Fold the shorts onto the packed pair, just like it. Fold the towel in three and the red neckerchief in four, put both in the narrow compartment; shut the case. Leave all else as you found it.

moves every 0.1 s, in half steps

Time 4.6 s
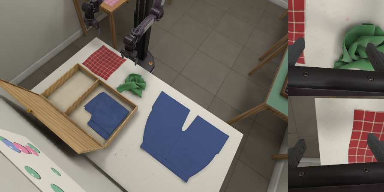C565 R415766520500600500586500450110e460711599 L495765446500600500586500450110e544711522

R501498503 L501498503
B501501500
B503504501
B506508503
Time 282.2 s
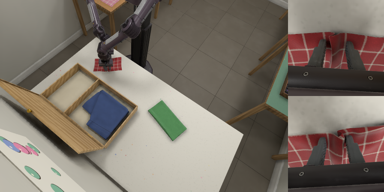C565 R447802474501598481600500505029e413704554 L447803450499599510400500495029e498678441

hold
L504506502
R501504503
R501504503500500500494 L504506502500500500495
hold
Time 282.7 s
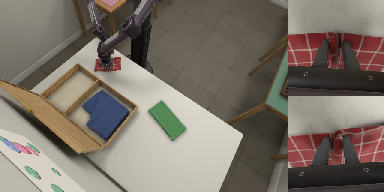C565 R447802474501598481600500505023e413704554 L447803450499600510400500495024e498678441

R501506503
hold
hold
hold
hold
R501504503
hold
hold
R501506503
hold
L504504502
hold
L504506502
R501504503
hold
hold
R501506503
hold
hold
hold
hold
R501504503
hold
R501506503
hold
hold
hold
hold
R501504503
hold
R501506503
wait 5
R501504503
hold
R501506503
hold
hold
hold
hold
R501504503
hold
R501506503
hold
L504504502
R501506503502500501494 L504506502500500500494
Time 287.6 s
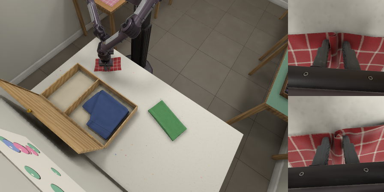C565 R447802474501598480600500505023e413704554 L447803450499600510400500495024e498678441

hold
R501504503 L505506503500500500494
hold
R499506502
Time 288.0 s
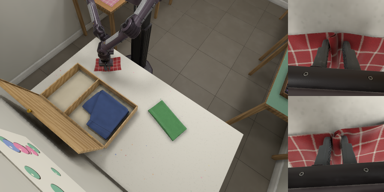C565 R447802474501598481600500505018e413704554 L447803450499600509400499495024e498678440

L504506502503500499500
hold
hold
R499506502500500500494 L505506503500500500493
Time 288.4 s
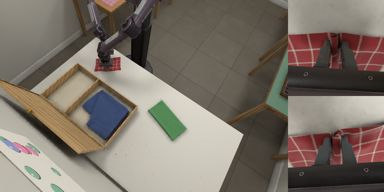C565 R447802474501598481600500505018e413704554 L447803450499599510400500495018e498678441

hold
hold
hold
hold
R501504503
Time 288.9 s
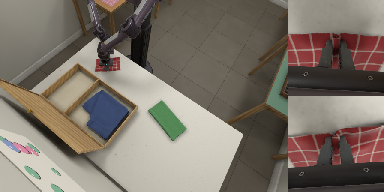C565 R447802474501598481600500505012e413704554 L447803450499600510400499495011e498678441

R501506503499500502495 L505506503500500500497
L505506503500500500504
hold
hold
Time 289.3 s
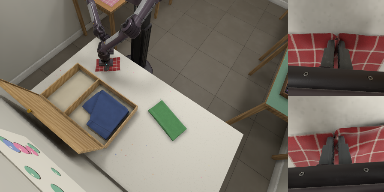C565 R447802474500598480600501505007e413704554 L447803450499600510400499495006e498678440

R500504504 L504506500501500498490
hold
R501506503
hold
L506504501
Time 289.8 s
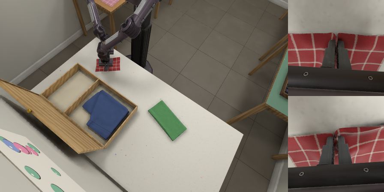C565 R447802474500598480600501504007e413704554 L447803450499600510400500495003e498678441

hold
L504506500
hold
hold
hold
